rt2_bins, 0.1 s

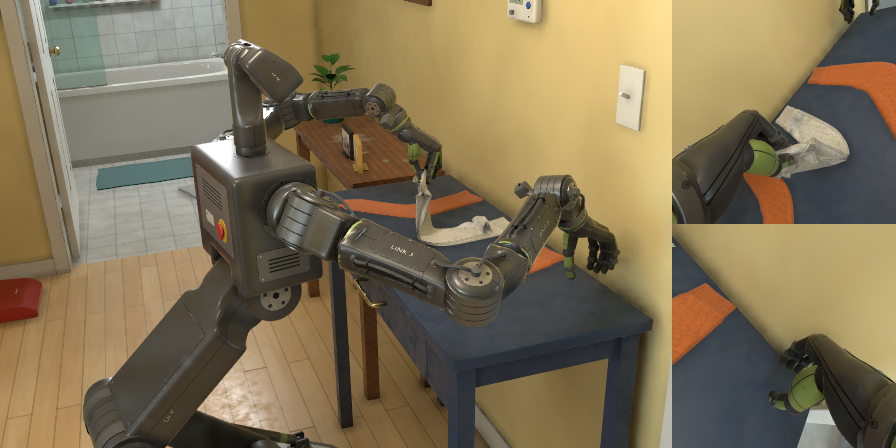R 576 -345 207, 2 0 -100, 99 10 2, 45, tips 15 17 124, 21 76 126, 4 77 125, -13 78 122, -28 80 109. L 504 123 282, 1 -2 -100, -86 51 -2, 0, tips 13 -36 125, 21 -51 126, 4 -51 126, -12 -47 122, -27 -49 109. Base. Camera -451 -1384 896, 39 84 -38, 89 -44 -5

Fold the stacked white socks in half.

0 128 128 128 128 128 128 138 128 128 128 128 128 128 128 128 128 128 128 128 128 128 128 142 119 127 129 127 137 255 128 128 128 128 128 128 128 128 128 128 128 128 128 128 128 128 128 128
